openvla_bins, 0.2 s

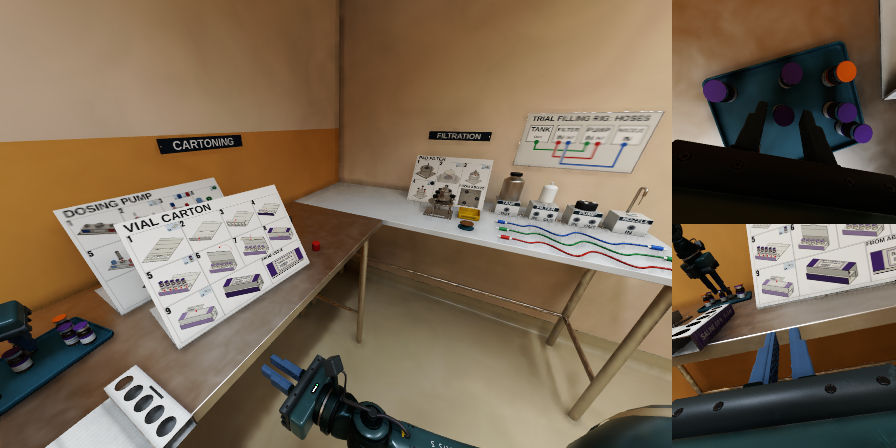R -129 287 451, -86 -22 45, 50 -36 79, 14. L -630 248 433, -28 70 65, 73 -28 62, 38. Base. Camera 460, 0 -91 -41

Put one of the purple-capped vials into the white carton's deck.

128 128 128 128 128 128 32 128 128 128 128 128 128 41 128 128 128
